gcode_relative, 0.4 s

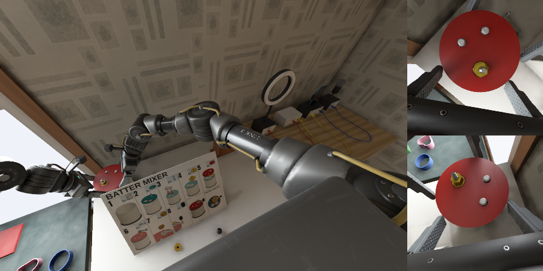R 564 177 142, -1 60 -80, 100 0 -1, 110. L 538 269 141, 18 -32 -93, -86 -51 1, 110. Base. Camera 123 -32 741, 62 -27 -74, -41 -91 0

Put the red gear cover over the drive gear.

T1 G91 G1 X0.3 Y-0.1 Z-3.4
T2 G91 G1 X-0.1 Y0.0 Z-3.1
